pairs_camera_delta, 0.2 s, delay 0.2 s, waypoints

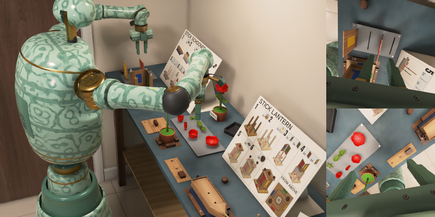R 137 2 1769, 0 86 51, -11 51 -85, 110. L -113 -303 2406, 1 86 52, 94 -19 30, 29. Base. Camera 1143, 0 -86 -51

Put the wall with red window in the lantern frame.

R: position x=+0 y=+0 z=+0 rotation rx=+0.3 ry=-0.5 rz=-0.2 | L: position x=-1 y=+53 z=+32 rotation rx=-0.3 ry=-0.4 rz=+0.3 | base forward=+0 left=+0 turn_left=+0.0
